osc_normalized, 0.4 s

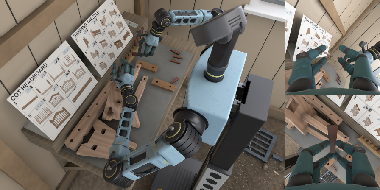R 433 -249 312, 32 27 -91, 65 -76 0, 12, tips 18 -14 130, 19 15 130, -19 7 130, -19 -5 130. L 480 -95 355, 61 -79 11, -65 -41 64, 30, tips 19 23 131, 19 -23 131, -19 -23 131, -19 23 131. Base. Camera 37 609 1201, 26 -55 -80, -91 -42 0

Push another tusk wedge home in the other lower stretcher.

[0.000, -0.002, -0.001, 0.000, 0.000, 0.000, 1.00, 0.000, 0.000, 0.000, 0.000, 0.000, 0.000, 0.000, 0.000, 0.000, 0.000, 0.000, 0.000, -0.123, -0.318, -0.117, -0.209, 0.415, 0.009, 0.47, 0.000, 0.000, 0.000, 0.000, 0.000, 0.000, 0.000, 0.000, 0.000, 0.000, 0.000, 0.000, 0.000, 0.000, 0.000]
